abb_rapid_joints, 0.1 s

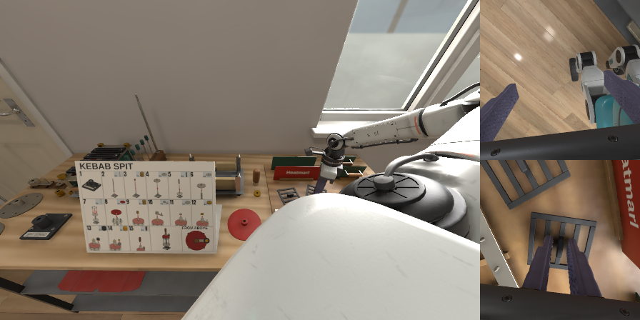R joints 57 119 -98 99 -78 51 -37, 144 -638 28, 0 0 -100, 21 -98 0, 21. L joints 12 127 26 129 -38 92 -135, 248 279 365, 0 0 -100, 0 -100 0, 128. Torso joints 338. Base. Head -52 38. Camera 123 -68 561, 49 -62 -61, -79 -61 0
T_ROB_R: MoveAbsJ [56.6,118.7,-98.1,99.5,-77.8,51.0,-37.1], vmax, fine, tool0;
T_ROB_R: g_MoveTo 21.4;
T_ROB_L: MoveAbsJ [11.9,127.4,25.9,129.1,-37.5,91.8,-135.0], vmax, fine, tool0;
T_ROB_L: g_MoveTo 128.0;
Set_torso [338.3];
Set_base [0.0,0.0,0.0];
Set_head [-52.1,37.7];

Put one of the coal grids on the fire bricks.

T_ROB_R: MoveAbsJ [56.8,118.8,-98.2,99.3,-77.5,51.0,-37.5], vmax, fine, tool0;
T_ROB_R: g_MoveTo 0.4;
